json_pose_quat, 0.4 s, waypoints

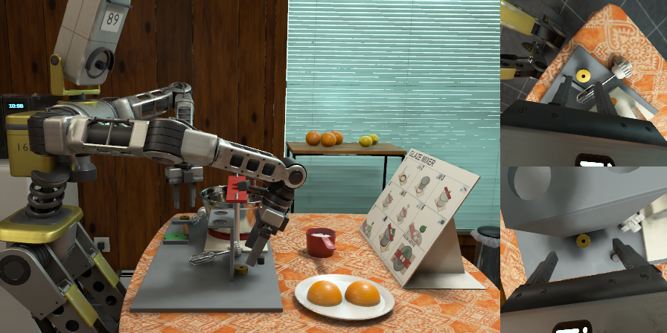R 511 -255 828, -42 0 -91, 0 100 0, 103. L 310 155 830, 0 -1 -100, 91 41 0, 41. Base. Camera 473 -1291 1227, 3 98 -19, 100 -3 1
{"right": {"position": [0.511, -0.255, 0.828], "rotation": [0.215, -0.001, -0.977, 0.000], "gripper": 0.103}, "left": {"position": [0.310, 0.155, 0.830], "rotation": [0.003, 0.542, 0.841, -0.001], "gripper": 0.041}, "base": [0.000, 0.000, 0.000]}

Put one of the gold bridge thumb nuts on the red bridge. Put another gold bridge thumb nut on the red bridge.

{"right": {"position": [0.508, -0.254, 0.824], "gripper": 0.044}, "left": {"position": [0.309, 0.155, 0.793], "rotation": [0.000, 0.542, 0.840, 0.002]}}
